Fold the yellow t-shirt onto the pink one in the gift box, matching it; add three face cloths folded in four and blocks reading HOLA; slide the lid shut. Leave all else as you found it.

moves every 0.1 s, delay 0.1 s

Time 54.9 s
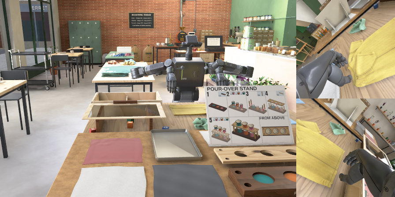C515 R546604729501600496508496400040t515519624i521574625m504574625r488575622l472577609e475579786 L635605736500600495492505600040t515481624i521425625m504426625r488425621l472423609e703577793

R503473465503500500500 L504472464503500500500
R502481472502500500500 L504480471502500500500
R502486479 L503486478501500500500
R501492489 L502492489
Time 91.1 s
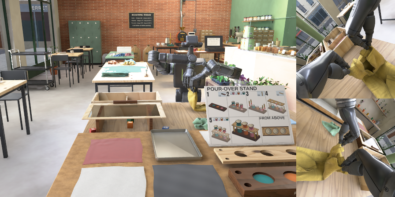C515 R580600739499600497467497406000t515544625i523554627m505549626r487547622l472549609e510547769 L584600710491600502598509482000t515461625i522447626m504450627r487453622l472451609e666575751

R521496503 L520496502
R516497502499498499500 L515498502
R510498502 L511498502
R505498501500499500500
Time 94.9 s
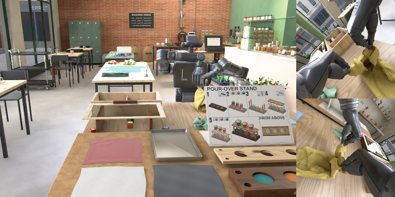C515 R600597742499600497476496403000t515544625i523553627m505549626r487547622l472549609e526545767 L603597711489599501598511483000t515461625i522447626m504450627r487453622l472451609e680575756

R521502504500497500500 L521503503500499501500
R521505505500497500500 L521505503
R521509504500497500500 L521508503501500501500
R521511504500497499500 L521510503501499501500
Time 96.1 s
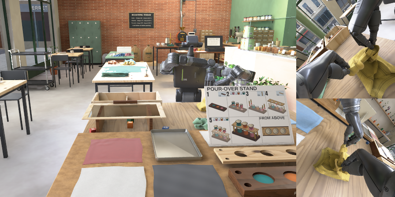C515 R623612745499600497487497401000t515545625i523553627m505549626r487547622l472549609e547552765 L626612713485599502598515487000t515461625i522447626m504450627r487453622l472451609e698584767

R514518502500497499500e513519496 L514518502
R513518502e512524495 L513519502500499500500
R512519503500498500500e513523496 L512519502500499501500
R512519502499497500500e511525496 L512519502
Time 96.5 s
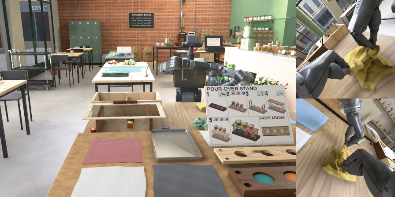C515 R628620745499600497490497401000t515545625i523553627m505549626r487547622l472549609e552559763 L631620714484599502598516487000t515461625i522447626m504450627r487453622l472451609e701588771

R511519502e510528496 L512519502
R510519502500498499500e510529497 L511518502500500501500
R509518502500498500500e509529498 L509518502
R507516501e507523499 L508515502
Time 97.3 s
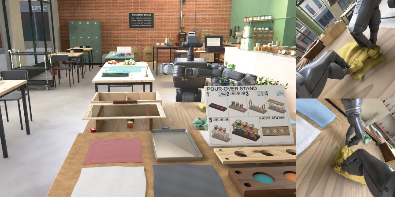C515 R634631746500600497494497400000t515545625i523553627m505549626r487547622l472549609e557574762 L637631714483598502598517487000t515461625i522447626m504450627r487453622l472451609e704592774

hold
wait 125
Rt506543474i495472486 Lt506457474i496527486
Rt504530484i496481491m500494495r500505500l499505500 Lt504468484i498518492m501508494r500495500l499495501
Rt501503496i498500498m499509499r500510500l499513501 Lt501493495i499500498m500492499r500489500l498488501
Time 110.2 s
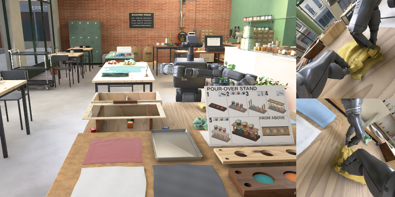C515 R634631746500600497494497400000t515545625i524554627m504550626r487549622l472551609e557574762 L637631714483599502598517487000t514460625i519446627m505449626r487451622l472449610e704593774

Rt500483499i499513500m499516499r499519500l499521501 Lt500512499i500487499m500484499r500480500l499482500
Rt500479500i499515499m500515500r500515500l500516500 Lt501516500i503484500r500486500l500486500
Rt500477500i497515498m500515500r501509499l501508499 Lt501518501i502485499m500486499r501491500l501492499
Rt500490500i498507499m500506500r501506500l502504499 Lt500508501i501493500m500494500r500495500l501494499
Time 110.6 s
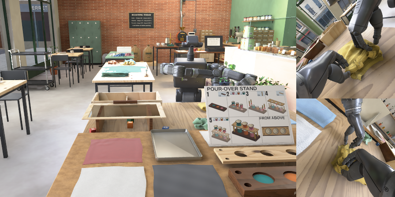C515 R634631746500600497494497400025t515527624i522567625m504566625r487565622l471568610e557574762 L637631714483599502598517487026t515473624i521432626m504434625r487435622l471433610e704593774

Rt500498500i499501500 Lt500502500i500500499m500498500
Lt500499500
Rl500501500
Lt500499500
Rt500501500
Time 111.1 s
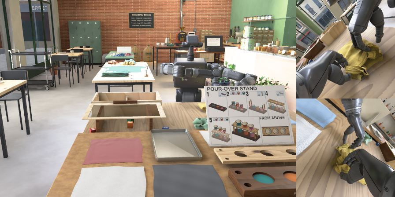C515 R634631746500600497494497400028t515525624i521569625m504569625r488569622l473571609e557574762 L637631714483599502598517487029t515475624i521431625m504432625r487431622l472429609e704593774

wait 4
R499492501t500496500i500504500m500504500r500504500l500504500 L499491501t500504500i500496500m500496500r500496500l501496500
R499484501 L499483501500500498500
R499475501500501500500 L498474501499500496500
R499472501500502500500 L498471501499501495500
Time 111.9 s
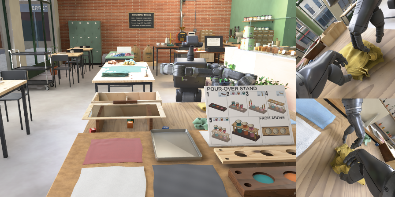C515 R634624746500600497493497400036t515522624i521572625m504573625r488573622l473575609e557571762 L637625714486599502598514487036t515479624i521428625m504428625r487428622l473426609e704590774

R498473501500504500500 L497472501499501495500e496484494
R495478501500505500500e501484503 L494477500500501496500
R489481501500507500500e497480503 L488481500500501496500
R482483499499509500500e493480502 L481483500499502496500
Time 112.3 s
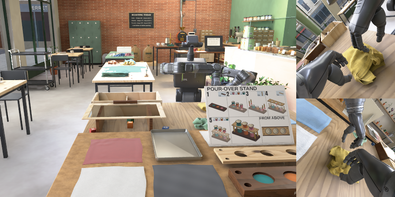C515 R632616746500600497485497401036t515521624i521572625m504573625r488573622l473575609e557565763 L635616714492600502599508486036t515479624i521427625m504428625r487427622l473426609e702585771

R474485499499511500500e487477502 L473484499499503496500
R468487499500513500500e484477502 L467486499499504497500
R461488498500515500500 L460488498499505498500
R457490497500517500500e476485500 L456490499499505498500
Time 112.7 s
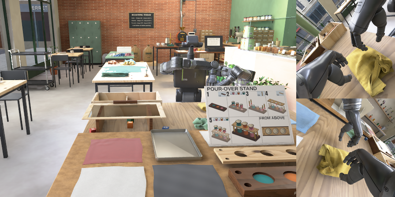C515 R621612745499600496470496405036t515521624i521572625m504573625r488573622l473575609e550556764 L624612713495600501598505481036t515479624i521427625m504428625r487427622l473426609e694582764

R456493498501517500500e475482501 L455492498500505499500
R459495498501516500500 L458494499500505499500
R467496499500512501500 L466496499500504500500
R476498499500509501500 L475498500499503500500
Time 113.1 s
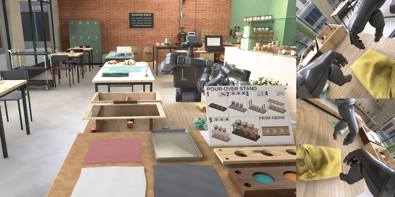C515 R604610743499600497449496414036t515521624i521572625m504573625r488573622l473575609e540551764 L606610712497600501596503474036t515479624i521427625m504428625r487427622l473426609e682580757

R487499500500505501500 L487499500
R495499501
L499499501500500500500
R499499501
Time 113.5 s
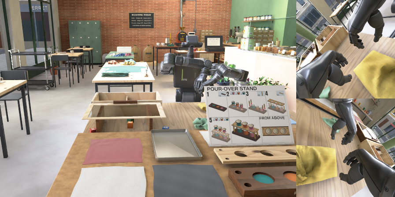C515 R602610743498600497447496415036t515521624i521572625m504573625r488573622l473575609e539551764 L604610712497600501596503473036t515479624i521427625m504428625r487427622l473426609e679580755

hold
R498501500500502500500t500501500i500499500r500498500l500498500 L499501501500501500500t500498500m500501500r500502500l500502500
R498504500500506500500t500508499i500496499m500499500 L497504501500503500500t500492499i500503500m500502499
R498510500500511500500t500502500i500498500l500499500 L495509502500505500500t500498500i500501500m500502500
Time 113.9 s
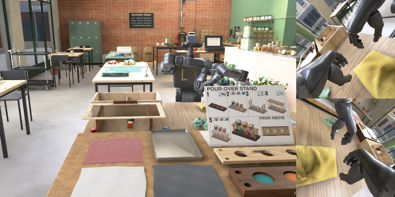C515 R601611743498600497442496418031t515525624i521570625m504572625r488571622l473573609e539552764 L604611712497600501596503471031t515475624i521429625m504429625r487429622l473427609e679581755

R498515501500514499500t500505499i500497499l500499500 L493514502500507500500t500495499i500502500m500502500
R497518501500516499500t501512497i500493499m500496499 L492519502500508499500t500503500m500501500
R496520500500516500500t500498500i500501500m500498500 L492521501500508499500e489507496
R497522500500515500500i500502501 L493522501500507500500t500503501e491507497
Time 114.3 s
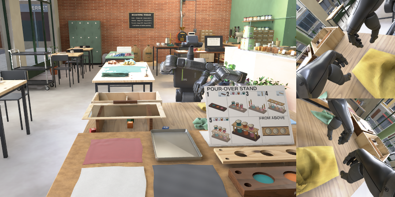C515 R600619743498600498427497432023t515530623i521567625m504570625r488571622l472573609e543556762 L601619712498600501592503461031t515476624i521430625m504430625r487429622l473427609e675584754

R498522500500511500500t499491502m500501501 L495522501500505500500m500499500
R498522501500507500500 L496522501499503500500
R499522501e503519496 L497522502499502500500
R499521501e501525495 L498521502
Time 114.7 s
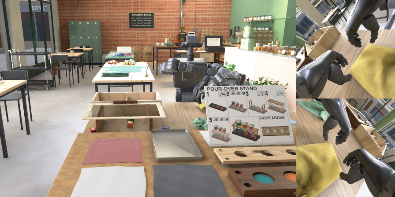C515 R600627743497600498421497439032t515523624i521570625m504571625r488571622l472573609e545563761 L600627712497600501590503457032t515477624i521430625m504429625r487429622l473427609e673588753

R499519501500501500500e501524496 L498519501
R499516501e499519497 L498516501
R499512501e501510499 L499511501
R499507501 L500507501
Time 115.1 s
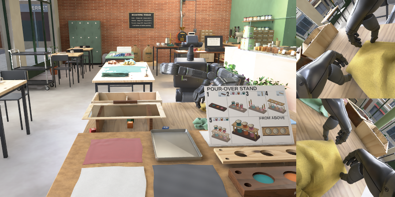C515 R600634743497600498420497440032t515523624i521570625m504571625r488571622l472573609e546570760 L600634712497600501590503457032t515477624i521430625m504429625r487429622l473427609e673591754

hold
hold
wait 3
R499500501 L499500502
R499501501 L499501502
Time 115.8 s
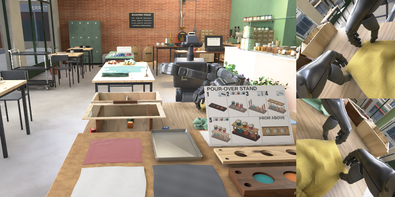C515 R600635743497600498420497440032t515523624i521570625m504571625r488571622l472573609e546570760 L600635712497600501590503457032t515477624i521430625m504429625r487429622l473427609e673591754

R499503501 L499503501
R499503501 L499502501
R499502501 L499502501
R499502501 L499502501
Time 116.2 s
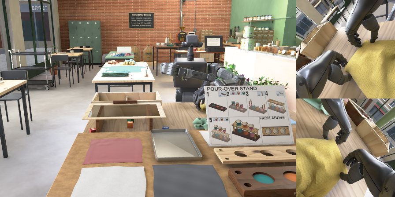C515 R600636743497600498420497440032t515523624i521570625m504571625r488571622l472573609e546571760 L600636712497600501590503457032t515477624i521430625m504429625r487429622l473427609e673592754

R500502501 L500503501
R500503501i500501500 L499503501
L500502501
L499502501
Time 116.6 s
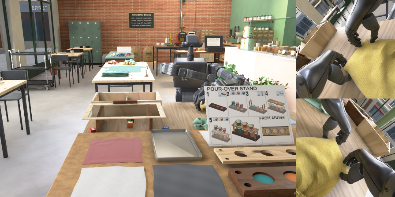C515 R600637743497600498420497440032t515523624i521570625m504571625r488571622l472573609e546572760 L600638712497600501590503457032t515477624i521430625m504429625r487429622l473427609e673593754

hold
L499500501
hold
Rt501500500
Ri500501500
hold
hold
Rt500499501
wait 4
Rt500499500
hold
hold
Ri500501501
Lt500499499
hold
Rt500499499
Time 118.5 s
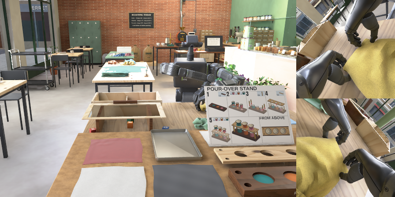C515 R600637743497600498420497440032t515523624i521570626m504571625r488571622l472573609e546572760 L600638712497600501590503457032t515477624i521430625m504429625r487429622l473427609e673593754

Ri500501500 Lt499500500i500499500
Lt500496500i500501500m500501500r500505500l500505500
R499501501 L499500501t501490498i500505499m500503499
L499501501t501484497i499508499m500504499
L499502501t501488497m500504499r500502500l500502500
R499501501 Lt500496500i500503500m500502500r500502500l500502500
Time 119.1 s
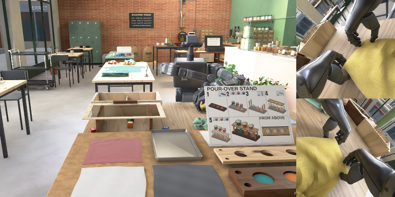C515 R600637743497600498420497440032t515523624i521570626m504571625r488571622l472573609e546572760 L600639712497600501590503457015t516464621i521436624m504433624r487434622l473432609e673593754

Rt499500501 Lt500502501m500502500r500503500l500503500
Lt499505502i500500501m500501501r500503500l500503500
Li500499501r500503500l500503500
Ri501501500 Lt500505502
Rt499500500i501500500m500499500r500499500 Lm500501500r500502500l500502500
Rt500505500i500495500m500495500r500495500l500496500 Lt501493498i500505499m500504499r500502500l500502500
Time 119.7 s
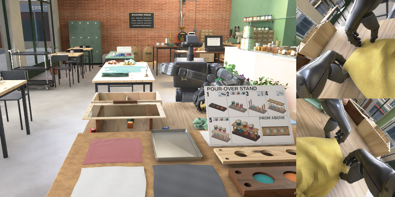C515 R600637743498600498420497440031t515524625i521570625m504570625r488570622l472573609e546572760 L599638712497600501590503457015t516465623i521436625m504435625r487439622l473437609e673593754

L500502501t502479492i500513496m500508498
Rt500505500i500494500m500495500r500495500l500495500 Lt504466483i499521492m500511496
R499502500t500506500i500494500m500495500r500495500l500495500 Lt504471484i499518492m500510496r500502500l500502500
Rt500506500i500494500m500495500r500495500l500494500 L500502501t504474485i499518493m500507497r500503500l500503500
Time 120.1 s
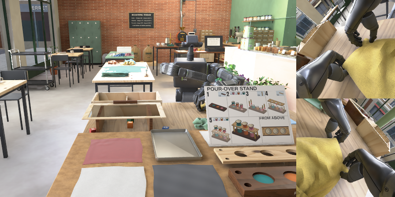C515 R600637742498600498420497440021t515528625i521564626m504564625r488564622l472566610e546572760 L600639712497600501590503457000t516454620i520441624m504445622r487441622l472439609e673594754

Ri500493500m500495500r500495500l500494500 Lr500503500
R498501501t500507500i500493500m500495500r500494500l500494500 Lt505474485i500520492m500504499r500503500l500503500
Rt500507499i500492499m500495500r500495500l500494500 Lt505473484i500521491m500504499r500503500
R499502501t500508499i500492499m500495500r500494500l500494500 Ll500502500
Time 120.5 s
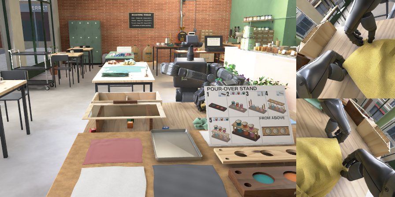C515 R600637742498600498420497440010t515533625i521558626m504558626r488557622l472559610e546572760 L600639712497600501590503457000t515454620i518440624m504448621r487445622l472442609e673594754

Rt500508499i500491499m500494500r500494500l500494500 L499502500t505473484i501522491m501504499r500502500l500502500
Rt500505499i500497499m500494499r500494500l501494500 Li502523491
Rt500502499m500494499r500494500l501494500 Lt506473484
Rm500494499r500494500l501495499 L499502501500500499500t506472484i502524491m500504499r500501500l500501500
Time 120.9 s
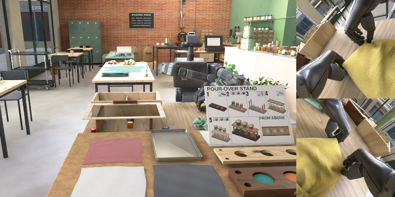C515 R600637742498600498420497440006t515533625i522556626m504552626r488550622l473551610e546572760 L599638712497600501590503457000t516452619i522440625m505450621r487446622l472444609e672594754

Rm500494499 Lr500502500l500502500
R499501502t501512497i499494498m501497498r500498499 Lm500504499
Rt503528489i498486494m501494496 Lt505473483i497525489m500504498r500502500l500502500
Rt506541479i498478490m501490494 L501502501i496526489m500505498
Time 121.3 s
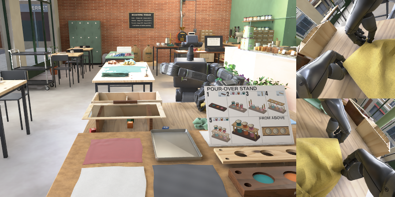C515 R600637742497600498420497440001t515537624i520555625m504551625r488547621l473549609e546572760 L599638712497600502590503457000t515451620i522440626m504451622r487448622l472446609e672593754

Rt506542476i498477488m501488493 Li497526489
R499502501t506540477i499477489 Lt505473483r500501500
Rt506539477i498476488 Li497527488l500501500
Lt506472483r500501500
Rt506538478i497475488 Lt506472483
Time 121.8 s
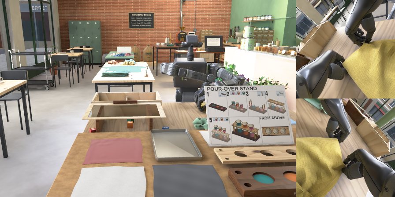C515 R600637743497600498420497440000t515541623i522556626m502550625r488547621l473549609e546572760 L600638712497600502590503457000t515450620i521440626m504451622r487450622l472448609e672593754

hold
Rm503488494 Lm501505498r500501500l500501500
Ri496474488 Lt506472482i498528488
Rt505537478
hold
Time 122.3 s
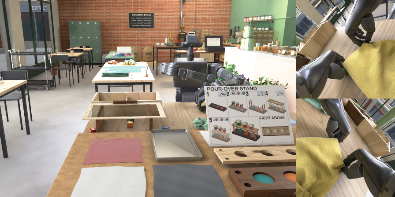C515 R600637743497600498420497440000t518541623i523556627m509552626r488547621l473549609e546572760 L599638712497600502590503457000t516451620i523440626m504452622r487451622l472449609e672593754

hold
hold
L500502501
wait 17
R501498501e499505499 L501499501
R501494501500499500500e499504499 L502494501
R502489501 L503488501
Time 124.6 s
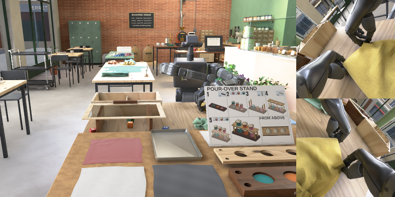C515 R600637743497600498420497439000t518541623i523556627m508552626r488547621l473549609e546573759 L600638712498600502590503457000t516451620i523440627m504452622r487451622l472449609e673593754

R502483501 L503481501499499500500i496528487
R504479503500499500500 L503478502
R504478503 L503477502500499500500
R504478502 L504477501
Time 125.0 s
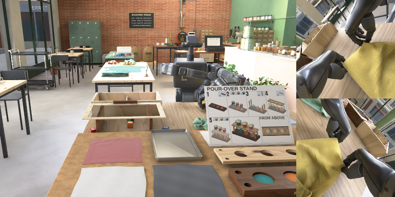C515 R602630743497600498422496438000t518541623i523556627m508552626r488547621l473549609e547569760 L601630712498600501591503458000t516451620i523440627m504452622r487451622l472449609e675590754

R503478501500499500500 L504477501500499500500
R503478501 L504477501500499500500
R504479502500498499500 L503478501500499500500
R503480502 L503479501500499500500e501488500
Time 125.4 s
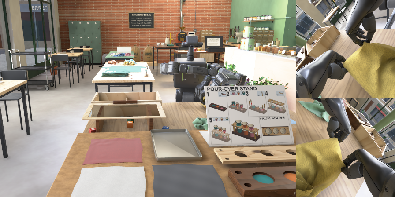C515 R604621743497600498422497437000t518541623i523556627m508552626r488547621l473549609e547564761 L603622712497600501591503459000t516451620i523440627m504452622r487451622l472449609e676587754

R503483502500499500500e503485504 L503482501
R502486501e503482505 L502486501
R501491501e503483505 L501491501
R500494501e500490503 L500494501
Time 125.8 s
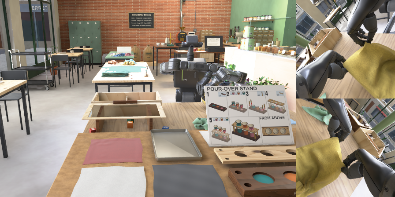C515 R605616743497600498423497436000t518541623i523556627m508552626r488547621l473549609e548558763 L604617712497600501591503460000t516451620i523440627m504452622r487451622l472449609e676583754

Re500497501
hold
hold
hold
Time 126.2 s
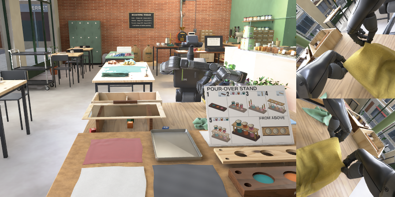C515 R605616743497600498423497436000t518541623i523556627m508552626r488547621l473549609e548557763 L604616712497600501591503460000t516451620i523440627m504452622r487451622l472449609e676583754

hold
R499499501
hold
R499496501 L499497501
R499492501 L499492501
R499485501 L498485501
R499480501e500481506 L498479501
R498476501e499475509 L498476501500499500500
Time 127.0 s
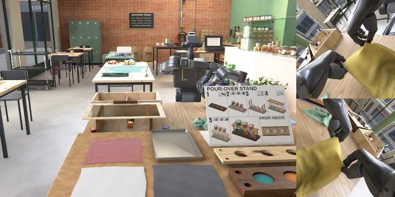C515 R605611743497600498423497436000t518541623i523556627m508552626r488547621l473549609e548554764 L604611712497600501591503460000t516451620i523440627m504452622r487451622l472449609e676581754

R498473501499499500500e499474510 L498473501
R498473502e498475511 L498472501
R497472501e498477511 L497472501
R497471500500499500500e497481509 L497471500
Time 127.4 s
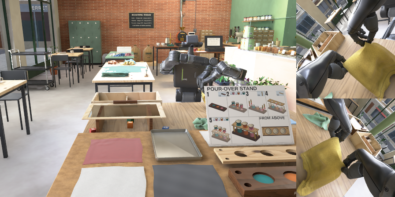C515 R604601743497600497423496436000t518541623i523556627m508552626r488547621l473549609e548544768 L604601712497600501592503460000t516451620i523440627m504452622r487451622l472449609e674576753

R497471501e497481510 L497472501
R496472502500499500500e497477513 L498472501
R495473501500498500500e495480512 L498472501500499500500
R493472500500497500500e492483510 L498471500500497500500
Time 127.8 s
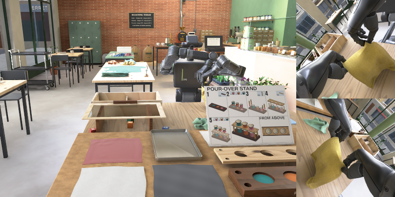C515 R603590743497600497425496434000t518541623i523556627m508552626r488547621l473549609e546535773 L603590712497600501592503461000t516451620i523440627m504452622r487451622l472449609e671570753

R491472500500495500500e489485509 L497472500500494500500
R489471500500493500500e486480513 L498471500500492500500
R488472499500491499500e484480514 L498472500500491500500
R487474499500491499500 L498474500500490500500
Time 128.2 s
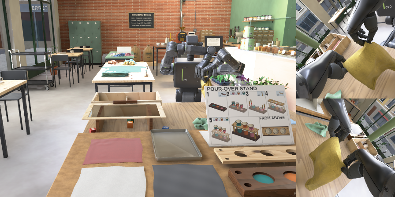C515 R599579743498600497431497428000t518541623i523556627m508551626r488547621l473549609e541528778 L603579711497600501595503470000t516451620i523440627m504452622r487451622l472449609e670564753

R487478498500491500500e482488509 L497478500500490500500
R487481498499491500500e483487511 L497481500500490500500
R487484498499491500500e483487512 L498483501499489500500
R486485498500490500500 L499485502499489500500
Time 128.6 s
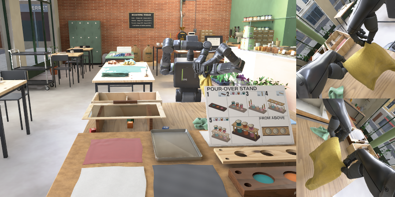C515 R595572741498600497440496420000t518541623i523556627m508551626r488547621l473549609e534523782 L602572711497600501599503483000t515450620i523440627m504452622r487451622l472449609e670560755

R486485497500489500500 L498486502500489500500
R486487496500488500500 L497487501500488500500
R485488496500488500500 L497488501500488500500
R484489495500488500500 L498488502500487500500
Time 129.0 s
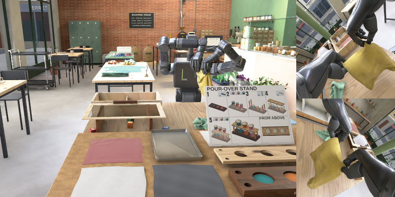C515 R589567739498600497453497412000t518541623i523556627m508551626r488547621l473549609e525522783 L601567711497600500600503499000t515450620i523440627m504452622r487451622l472449609e672557756

R484488495499488500500 L498489502500487500500e508490506
R485489495499488499500 L498489502500487500500e507490506
R485490495500487500500 L498490502500487500500
R485491495500487500500 L497490502500487500500
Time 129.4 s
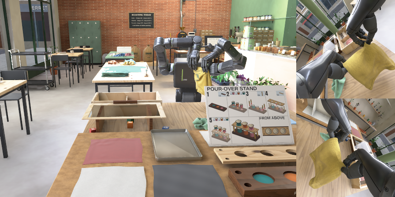C515 R584563737499600496469496405000t518541623i523556627m508551626r488547621l473549609e516524784 L601563711496600500598504517000t515450620i523440627m504452622r487451622l472449609e675554758

R485492495500488500500 L498492502500487500500
R486492494500488499500 L497492502499487500500t505472482
R486492494500488500500 L497492502499487500500
R487493494500488500500 L497492503500487500500
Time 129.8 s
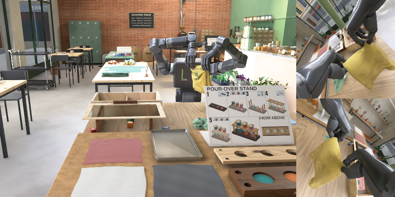C515 R578560734500600497485497401000t519541623i523556627m508551626r488547621l473549609e507527784 L600560711497600498594504534000t515450620i523440627m504452622r487451622l472449609e677551760

R487493495499489500500 L497492503500487500500
R488493494500489499500 L497493503500488500500
R488493494500489500500 L497493503500488500500
R488493494500489500500 L496494504500488500500r500501500
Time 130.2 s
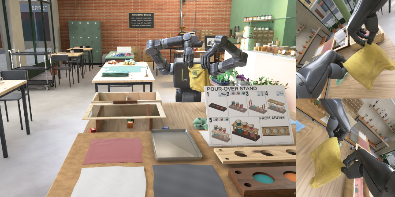C515 R574558731500600497501497400000t519541623i523557627m508551626r488547621l473549609e501530785 L599558712497600498587504550000t515450620i523440627m504452622r487451622l472449609e678548762

R488494494499489500500 L496493505500487500500
R489494493500489499500 L496494506500487500500e500488506
R489494493500489500500 L495494506500488500500
R489494493500489500500 L495494506499488500500
